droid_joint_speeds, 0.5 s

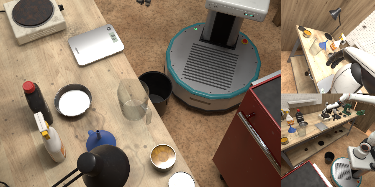R joints 44 -7 104 11 60 -65, 500 -289 1203, 4 -6 -100, 99 -11 5, 106, tips 22 2 177, 34 128 178, 9 131 178, -14 57 94, -30 55 85. Torso joints 521. Camera 1459 8 2148, -47 -17 -86, -33 94 -1

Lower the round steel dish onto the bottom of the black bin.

[-0.23, 0.39, -0.01, 0.25, -1.09, 0.62, 0.53, 0.000, 0.035, 0.000, 0.000, -0.040, -0.001, 0.000, -0.039, 0.000, 0.000, 0.000, 0.000, 0.000, 0.000, 0.000, 0.000]
